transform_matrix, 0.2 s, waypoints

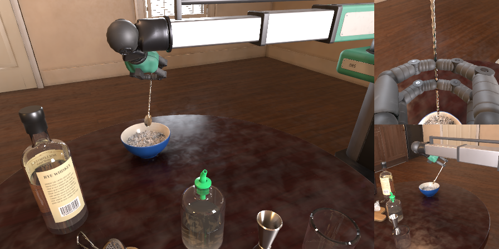R 827 -260 215, -43 -70 -58, -85 53 0, 0, tips 18 -8 130, 18 7 130, -18 7 130, -18 -7 130. Camera 1035 507 444, -34 -81 -47, -92 40 -2
matrix: -0.302 -0.851 -0.430 0.827 -0.490 0.525 -0.696 -0.260 0.818 0.000 -0.575 0.215; gripper: 0.000; thumb: 0.018 -0.008 0.130; index: 0.018 0.007 0.130; middle: -0.018 0.007 0.130; ring: -0.018 -0.007 0.130

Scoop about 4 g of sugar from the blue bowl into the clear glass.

matrix: -0.279 -0.861 -0.426 0.827 -0.465 0.509 -0.724 -0.259 0.840 -0.004 -0.543 0.225; thumb: 0.018 -0.007 0.129; index: 0.018 0.002 0.128; middle: -0.018 0.003 0.128; ring: -0.018 -0.003 0.128
